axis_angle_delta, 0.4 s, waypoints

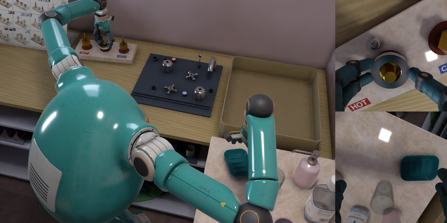R 303 -382 254, 0 1 -100, 50 87 0, 126, tips 0 -75 146, 12 74 147, -12 74 147. L 439 630 65, 0 -1 -100, 18 -98 1, 48, tips 0 33 145, 12 -32 146, -12 -33 146. Base. Camera -335 -725 1187, 46 51 -73, 75 -66 1

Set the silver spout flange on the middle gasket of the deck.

right thumb: 0.0 0.0 0.0; index: 0.0 0.0 0.0; middle: 0.0 0.0 0.0
left position: -0.1 0.0 -0.8; gripper: 3.4; thumb: 0.0 -1.2 -0.3; index: 0.0 1.1 -0.2; middle: 0.0 1.0 -0.2
base: 0.0 0.0 0.0
